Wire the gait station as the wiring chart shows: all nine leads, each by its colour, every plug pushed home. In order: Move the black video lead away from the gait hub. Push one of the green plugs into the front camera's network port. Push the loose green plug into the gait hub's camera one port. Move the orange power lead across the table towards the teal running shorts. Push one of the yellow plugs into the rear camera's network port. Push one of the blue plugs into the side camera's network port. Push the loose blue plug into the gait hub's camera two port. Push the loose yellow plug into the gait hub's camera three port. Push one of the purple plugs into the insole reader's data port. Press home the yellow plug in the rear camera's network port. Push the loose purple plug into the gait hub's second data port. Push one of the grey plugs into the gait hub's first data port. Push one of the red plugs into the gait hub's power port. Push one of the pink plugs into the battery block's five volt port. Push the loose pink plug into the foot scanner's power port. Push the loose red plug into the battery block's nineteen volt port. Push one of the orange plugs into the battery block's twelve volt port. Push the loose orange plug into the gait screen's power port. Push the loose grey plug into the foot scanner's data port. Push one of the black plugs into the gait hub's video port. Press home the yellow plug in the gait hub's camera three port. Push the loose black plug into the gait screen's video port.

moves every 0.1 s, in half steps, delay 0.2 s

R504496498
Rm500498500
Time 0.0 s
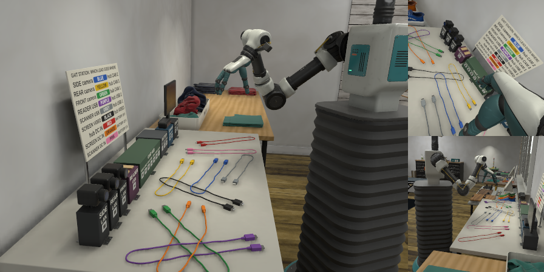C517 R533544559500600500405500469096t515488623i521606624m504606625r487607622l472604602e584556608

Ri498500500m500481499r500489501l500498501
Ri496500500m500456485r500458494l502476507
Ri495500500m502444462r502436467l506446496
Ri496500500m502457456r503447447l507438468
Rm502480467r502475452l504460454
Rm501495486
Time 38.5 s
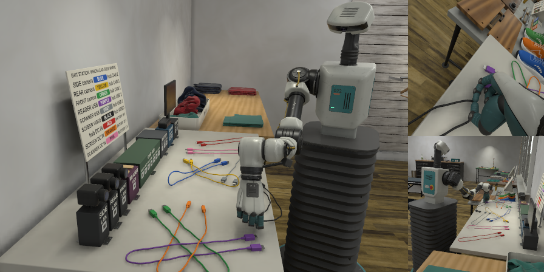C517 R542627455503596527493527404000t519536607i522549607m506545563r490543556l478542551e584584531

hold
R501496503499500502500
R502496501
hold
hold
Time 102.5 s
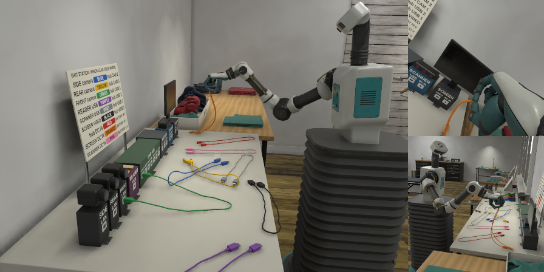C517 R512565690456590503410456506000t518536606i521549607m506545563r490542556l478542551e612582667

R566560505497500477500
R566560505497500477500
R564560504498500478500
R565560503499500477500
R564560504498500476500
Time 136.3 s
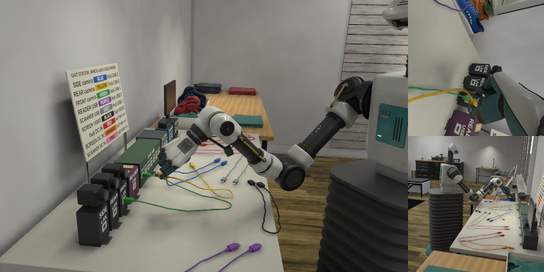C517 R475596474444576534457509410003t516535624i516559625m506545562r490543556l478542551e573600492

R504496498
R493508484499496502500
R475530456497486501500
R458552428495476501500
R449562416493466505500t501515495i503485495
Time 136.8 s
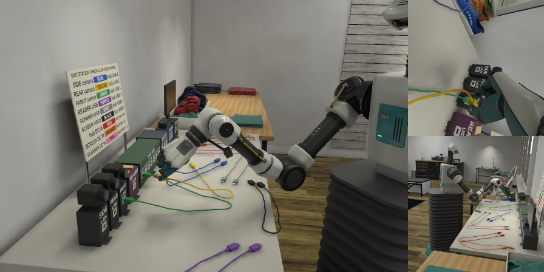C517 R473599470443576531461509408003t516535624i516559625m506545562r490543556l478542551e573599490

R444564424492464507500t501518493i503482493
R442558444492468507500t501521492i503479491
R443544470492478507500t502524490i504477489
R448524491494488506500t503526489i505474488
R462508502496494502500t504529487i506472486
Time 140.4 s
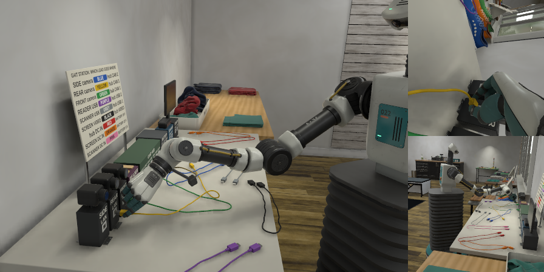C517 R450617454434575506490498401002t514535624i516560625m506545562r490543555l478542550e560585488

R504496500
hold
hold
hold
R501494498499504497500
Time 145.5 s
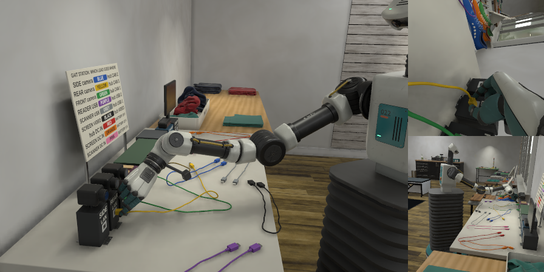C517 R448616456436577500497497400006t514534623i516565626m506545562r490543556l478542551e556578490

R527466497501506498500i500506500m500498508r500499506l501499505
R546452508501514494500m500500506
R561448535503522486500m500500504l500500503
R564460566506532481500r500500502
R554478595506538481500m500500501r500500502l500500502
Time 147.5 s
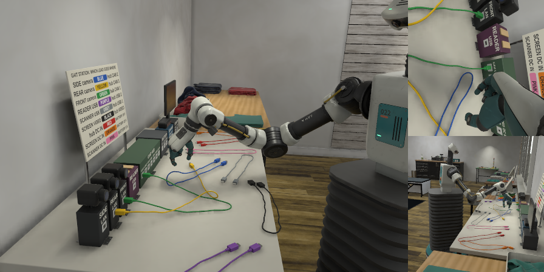C517 R484608536503591541415524452027t515518624i515577625m506543574r490540566l478539560e573589541

hold
hold
B500508500
B501523500
B501538500
B502549500
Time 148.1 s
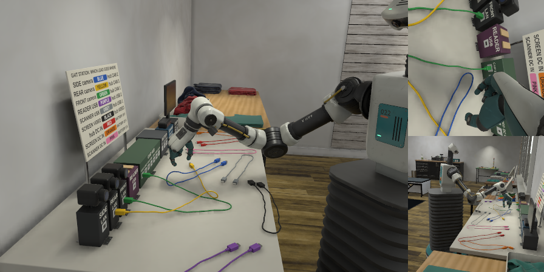C517 R484609535503591541416524452027t515518624i515577625m506543574r490540566l478539560e575589537

R505490491 B502552500
B502547500
B501535500
B501518500
hold
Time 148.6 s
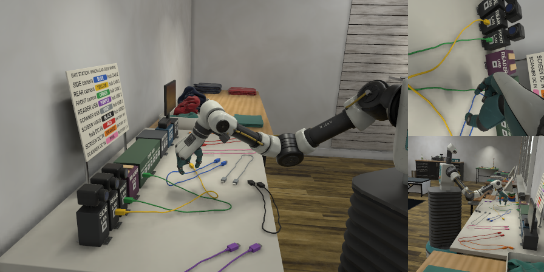C517 R493607512503591542416524452027t515518624i515577625m506543574r490540566l478539560e582589518

hold
hold
hold
hold
hold
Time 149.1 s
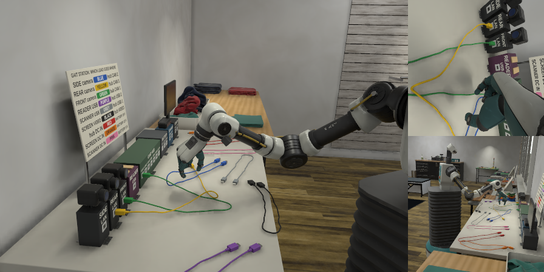C517 R494608510503591541416524452027t515518624i515577625m506543574r490540566l478539560e584589514

hold
hold
R515498538502510504500
R529500579508524507500
R538500607515538506500
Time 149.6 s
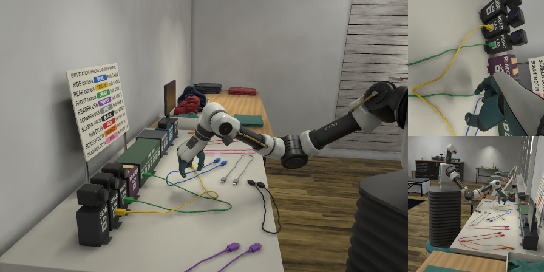C517 R494608509503591541416524452027t515518624i515577625m506543574r490540566l478539560e584589514

R540500615519548504500
R539502617522552506500
R539504617524554507500
R540504620524554507500
R540502620523552508500
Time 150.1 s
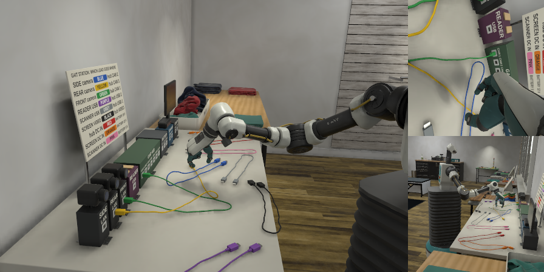C517 R503609536514585550404524487027t515518624i515577625m506543574r490540566l478539560e594581533

R540500620523550508500
R541502618522546510500
R542504616521542512500
R538506607518536513500
R531514587512528511500
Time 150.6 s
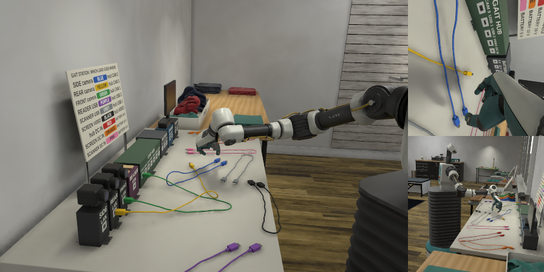C517 R514610568533577555408514537027t515518624i515577625m506543574r490540566l478539560e600572543

R523526564507520511500
R513532533505512507500
R504534509505506503500
R499522497
hold
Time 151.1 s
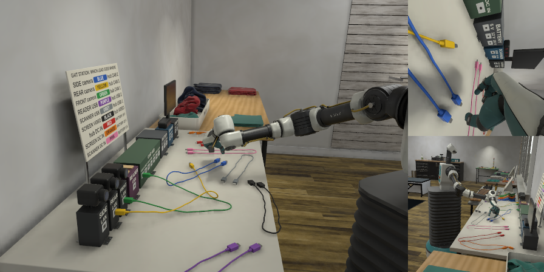C517 R520616589539575553419501558027t515518624i515577625m506543574r490540566l478539560e602571545

R504496498500500500500
hold
hold
R498502499500498500500
R493510501500496500500
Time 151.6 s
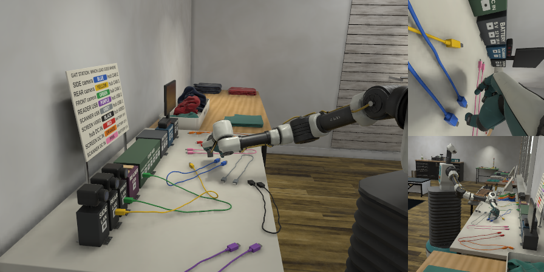C517 R520619589539574554419500559027t515518624i515577625m506543574r490540566l478539560e602576542

R490520501500496500500
R492526502
R496522500
R498514499
R499502502
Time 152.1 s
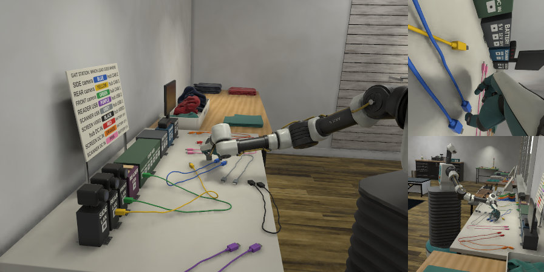C517 R518624589538574555418501557027t515518624i515577625m506543574r490540566l478539560e599581537

R496496502
R494490506
R492484507
R488482509
R485484510
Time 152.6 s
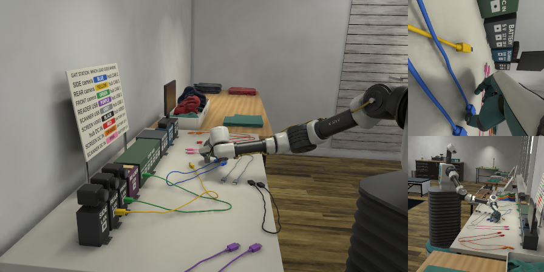C517 R516626590538574555418500557027t515517624i515576625m506543574r490540566l478539560e597583534

R485488510
R492488507
R506482497
R521472491
R529476486
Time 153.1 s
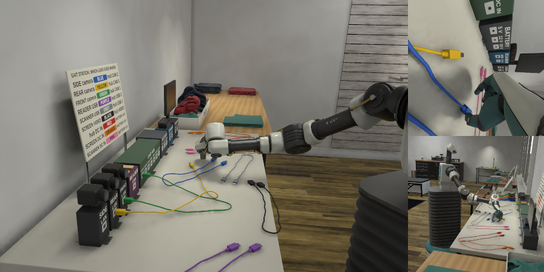C517 R512623593539574555418501557027t515517624i515576625m506543574r490540566l478539560e591582530

R530482485
R520490489
hold
hold
hold
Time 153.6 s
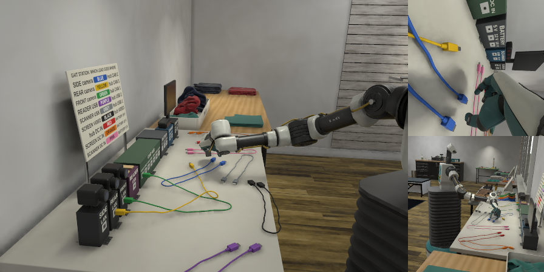C517 R517619590538574555418500557027t515517624i515576625m506543574r490540566l478539560e599578539

R501478503502486501500t500506500i500495500
R498466503503474499500t500503500i500497500
R500486500501472498500t501516497i502485497m500500498r500501498l501500498
R500518496497478501500t500504500i500496500m500500501r500501500l501500500
R500520496497486501500m500500501r500500501
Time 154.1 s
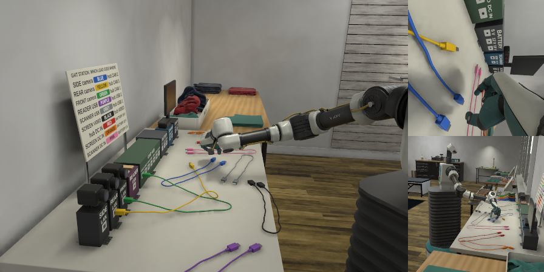C517 R516616591532573560412500547022t515521624i515573625m506543574r490540566l478539560e604569547

Rt499499502i498501502
Ri499498501
Rt500509498i501491498m500500499r500500499l500500499
Rt502525492i504475492m500500497r500500497l500500497
Rt500499500i499500500m500501500r499500500l500499500
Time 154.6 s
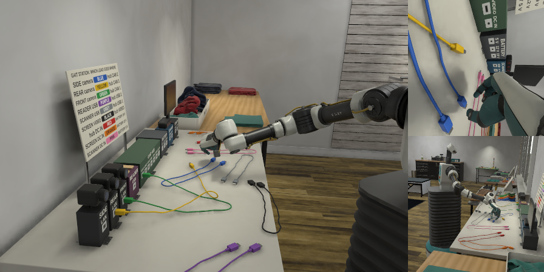C517 R515619590527574562408500539014t515526625i515568626m506543574r490540566l479539560e605568548

R503494499t500493502i499507502m500500501r500500501l500500501
hold
R503494499
hold
hold
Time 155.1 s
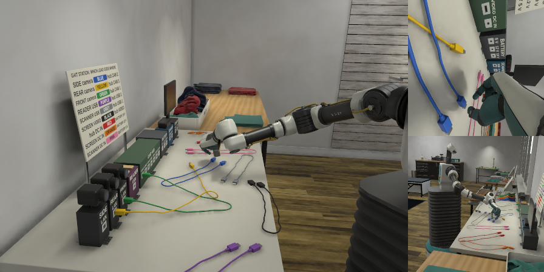C517 R515619591527574562408500539010t515529625i515565625m506543574r490540566l479539559e605568548

hold
R503504495
R502512492
R503520490499498502500
R502520492
R503520495
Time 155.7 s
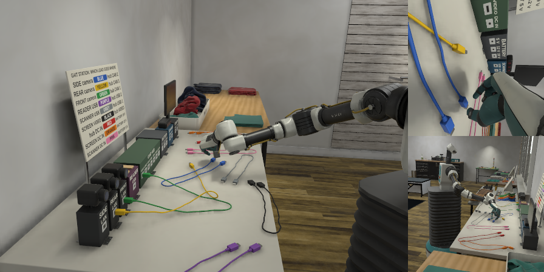C517 R515621590527574561408500539012t515528625i516565625m506543574r490540566l479539560e605570547

R502516497
R502508497
hold
hold
hold
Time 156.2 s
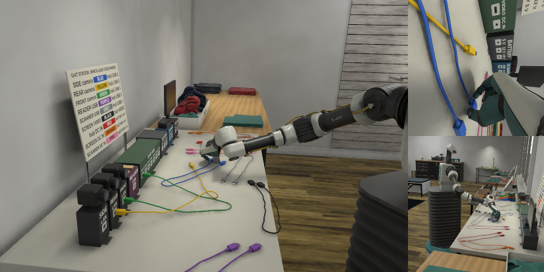C517 R515626589526575561408500538012t515528625i516565625m506543574r490540566l479539560e605576544

Rt500506500i500496500
hold
Rt500506500i500496500
R503498499t500506500i500495500
Rt500505500i500495500
Rt500502499i500499499
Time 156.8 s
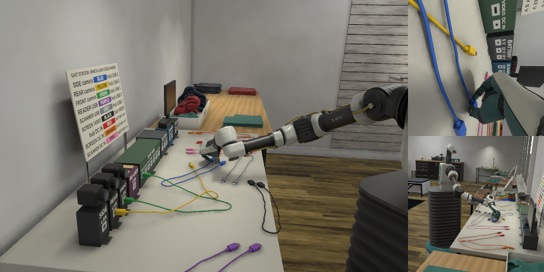C517 R515626589526575561408500538005t515533625i515562625m506543574r490540566l479539560e605576544

Rt502513495i502488495m500500499r500500498l500500499
Rt503524490i504477490m500500497r500500497l500500497
Rt504530486i506471486
Rm500500497r500500497l501501497
R503480499500498500500m500500497r500500497l501501498
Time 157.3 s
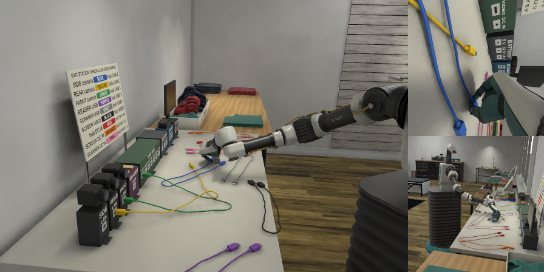C517 R515626589526575562408500538001t515536624i515560625m507543572r490540564l479539558e605576544

R503454499500494500500m500500497l501501498
R500434488503490495500m500500497r500500497l500500498
R493434468505490487500t503525489i505474488m500500497l500500498
R484446443504486484500t503523490i504476489m500500497r500500497l500500498
R475458414501476487500t503519493i504479492m500500497r500501497l500501498
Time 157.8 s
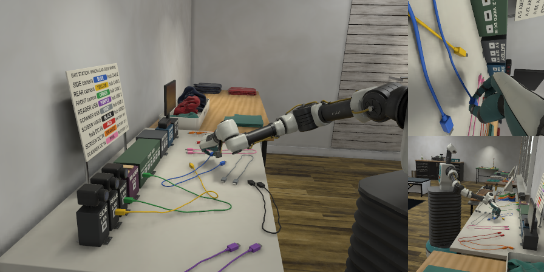C517 R514618588524573564406502534000t515537624i516560625m507544568r490540560l479540554e606565549

R469470397497466489500t502511496i501487495m500500497l500501498
R467482389493458492500i497487495m500500497
R467490384492454493500t505512496m500501498r499501499l500501499
R467492384493454496500t505515495i501486495
R465492383492452498500t504514496i502488496m500501499r499501499
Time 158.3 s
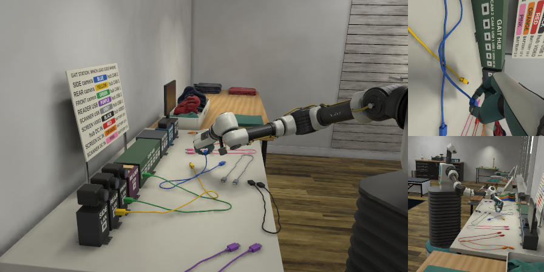C517 R505610561510572569401513502002t514535624i516560625m507544563r490541557l478542551e603571545

R466492386490452497500r500502499
R466492386490450497500t502517494i502485495
R465492388491452500500t502520492i503482493
R465492388492452502500t503523491i504479492
R466492391492452502500t504525489i505476489
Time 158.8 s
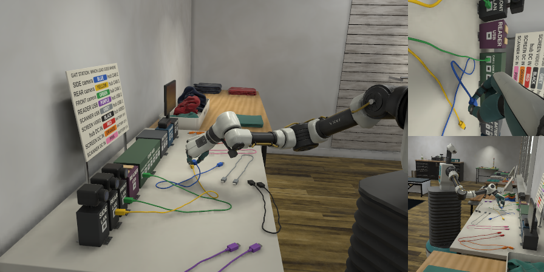C517 R496609533486576563409514462002t515536624i516560625m507545562r490543556l478542551e599582537

R470492400493458501500t504527488i505473488
R473492413496472500500t504528487i505472487
R481494436497484501500t504525489i505475489
R493496468t502517493i503483493
Rt502512496i502488496
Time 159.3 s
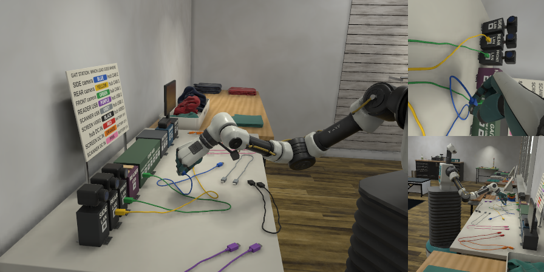C517 R486608505465579550427511432001t515536624i516560625m507545562r490543556l478542551e591594517

R503496502
hold
B500499502
B501494513
B503485531
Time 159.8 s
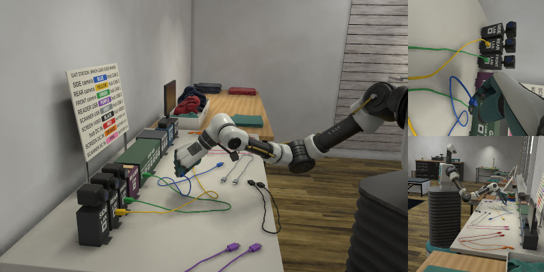C517 R486608504464579549428510432002t515535624i516560625m507545562r490543556l478542551e590594516

B505476547
B506471557
B507469561
B506471557
B505478546
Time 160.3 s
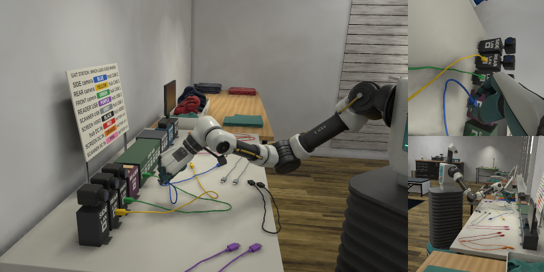C517 R472608487458580543438510422002t515535624i516560625m507545562r490543556l478542551e576594514

B503486529
hold
hold
hold
hold
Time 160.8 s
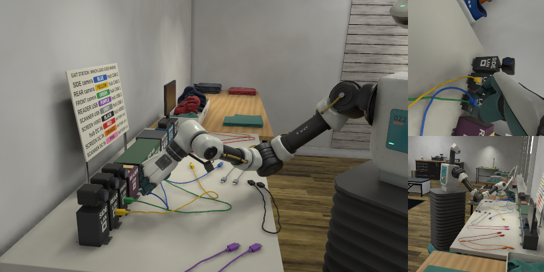C517 R462608471453579539448510415002t515535624i516560625m507545562r490543556l478542551e561595509

hold
hold
hold
hold
hold
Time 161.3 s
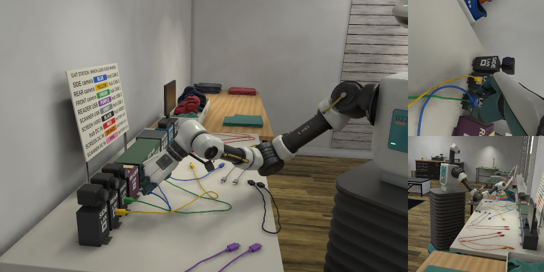C517 R463608471453580538448510415002t515535624i516560625m507545562r490543556l478542551e561594509

hold
R500500463499492502500
R497504425495482504500t501513496i502487496
R497508397494470506500t501515495i503486495
R496510390495464509500t500513496i502487496
